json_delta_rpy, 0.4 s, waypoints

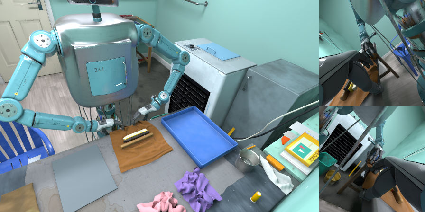R 235 -26 3, 6 43 -90, 11 89 44, 70, tips 15 4 125, 21 89 126, 4 89 125. L 235 127 5, 5 -41 -91, -11 91 -41, 70, tips 15 -4 125, 21 -89 125, 4 -89 125. Base. Camera 945 -253 814, -62 46 -64, 53 84 9

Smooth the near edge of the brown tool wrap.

{"right": {"position": {"x": 0.7, "y": 2.3, "z": 10.3}, "rotation": {"roll": -1.9, "pitch": 0.4, "yaw": 0.0}, "thumb": {"thumb_x": 0.0, "thumb_y": -0.6, "thumb_z": 0.0}, "index": {"index_x": 0.0, "index_y": 0.2, "index_z": 0.0}, "middle": {"middle_x": 0.0, "middle_y": 0.2, "middle_z": 0.0}}, "left": {"position": {"x": 1.0, "y": -1.5, "z": 8.9}, "rotation": {"roll": 1.3, "pitch": 0.5, "yaw": 0.0}, "thumb": {"thumb_x": 0.1, "thumb_y": -0.1, "thumb_z": 0.0}, "index": {"index_x": 0.0, "index_y": -0.2, "index_z": 0.0}, "middle": {"middle_x": 0.0, "middle_y": -0.2, "middle_z": 0.0}}, "base": {"forward": -0.2, "left": 0.0, "turn_left": 0.0}}
